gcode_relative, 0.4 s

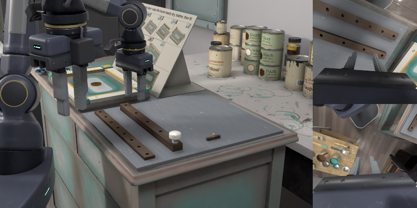R 353 -184 237, 0 0 -100, 50 86 0, 26. L 357 318 87, -1 1 -100, -77 63 1, 46. Base. Camera 587 -814 480, -14 93 -35, 99 14 -1

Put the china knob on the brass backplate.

T1 G91 G1 X0.4 Y-0.3 Z-0.2
T2 G91 G1 X56.9 Y-77.2 Z0.7 A0.0 B-0.2 C4.1 S45.5
